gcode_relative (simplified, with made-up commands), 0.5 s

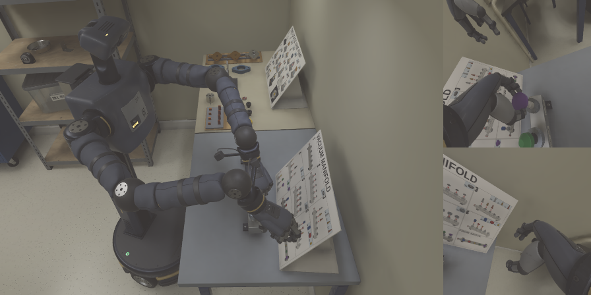R 756 -310 263, 0 0 -100, 100 3 0, 58, tips 15 11 124, 24 83 125, 6 84 125, -10 40 66, -21 39 60. L 645 -149 164, 0 0 -100, -66 75 0, 36, tips 15 -20 124, 24 -71 125, 6 -72 125, -10 -43 56, -22 -42 51. Base. Camera 833 -791 1062, -30 65 -69, 93 35 -7

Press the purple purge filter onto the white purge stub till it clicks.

T1 G91 G1 X0.0 Y0.0 Z0.0 A0.0 B0.0 C0.0 S57.9
T2 G91 G1 X1.3 Y-0.4 Z-21.4 A0.0 B0.0 C0.0 S21.5
